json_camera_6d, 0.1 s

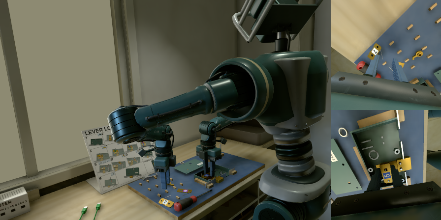R 201 285 1111, 7 98 19, 63 10 -77, 25. L 2 289 960, 7 98 19, 27 -21 94, 35. Base. Camera 550, -7 -98 -19
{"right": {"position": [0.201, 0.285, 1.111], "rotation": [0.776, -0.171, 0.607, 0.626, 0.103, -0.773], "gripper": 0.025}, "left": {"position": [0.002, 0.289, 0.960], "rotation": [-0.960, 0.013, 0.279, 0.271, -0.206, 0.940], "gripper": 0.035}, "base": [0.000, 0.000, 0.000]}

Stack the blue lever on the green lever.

{"right": {"position": [0.201, 0.287, 1.112], "rotation": [0.776, -0.171, 0.607, 0.627, 0.103, -0.772], "gripper": 0.017}, "left": {"position": [0.002, 0.289, 0.961], "rotation": [-0.960, 0.011, 0.281, 0.272, -0.206, 0.940], "gripper": 0.034}, "base": [0.000, 0.000, 0.000]}
